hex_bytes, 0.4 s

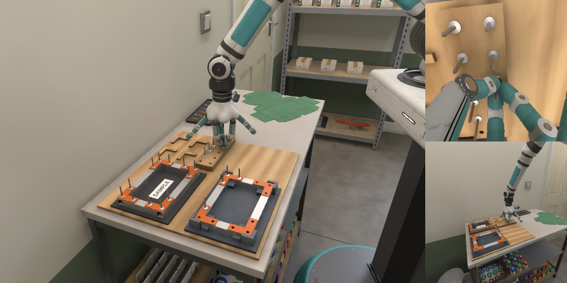R 19 510 886, 0 100 0, 11 0 -99, 0, tips 0 -7 146, 108 -35 133, 5 7 147, -5 6 147, -109 -35 133. Base. Camera 560, -1 50 87, 100 3 0

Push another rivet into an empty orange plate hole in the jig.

80782469A800800800FFF8008008007AB81B84380C7FE80480080080083E811832800800800
